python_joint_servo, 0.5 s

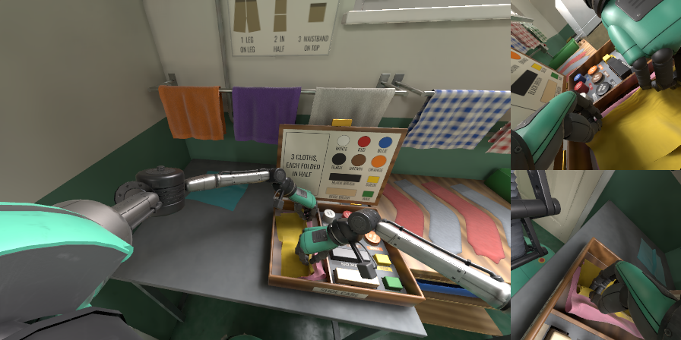R joints 62 32 -83 94 88 -60 -53, 386 1 49, 3 -8 -100, -28 96 -9, 0, tips 16 44 122, 21 58 126, 4 58 126, -13 53 122, -28 53 109. L joints 64 33 -82 71 105 -43 -54, 538 53 46, 3 -11 -99, -28 95 -11, 0, tips 17 -47 121, 21 -59 126, 4 -54 124, -13 -51 122, -27 -53 109. Torso joints 325. Base. Head 26 35. Camera 102 38 594, 70 36 -62, 44 -90 -2
right.servo_j([1.074, 0.566, -1.455, 1.648, 1.532, -1.041, -0.920])
right.gripper.move(0.000)
right.move_thumb(0.016, 0.044, 0.122)
right.move_index(0.021, 0.058, 0.126)
right.move_middle(0.004, 0.058, 0.126)
right.move_ring(-0.013, 0.053, 0.122)
right.move_little(-0.028, 0.053, 0.109)
left.servo_j([1.115, 0.571, -1.426, 1.233, 1.830, -0.746, -0.951])
left.gripper.move(0.000)
left.move_thumb(0.017, -0.047, 0.121)
left.move_index(0.021, -0.059, 0.126)
left.move_middle(0.004, -0.054, 0.124)
left.move_ring(-0.013, -0.051, 0.122)
left.move_little(-0.027, -0.053, 0.109)
torso.move(0.325)
base.move(0.000, 0.000, 0.000)
head.move(0.451, 0.619)

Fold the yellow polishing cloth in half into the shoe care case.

right.servo_j([1.067, 0.568, -1.458, 1.637, 1.529, -1.037, -0.933])
right.move_thumb(0.017, 0.061, 0.114)
right.move_index(0.020, 0.044, 0.120)
right.move_middle(0.005, 0.050, 0.123)
right.move_ring(-0.013, 0.052, 0.122)
left.servo_j([1.102, 0.553, -1.419, 1.208, 1.836, -0.740, -0.972])
left.move_thumb(0.018, -0.063, 0.113)
left.move_index(0.020, -0.043, 0.120)
left.move_middle(0.004, -0.050, 0.122)
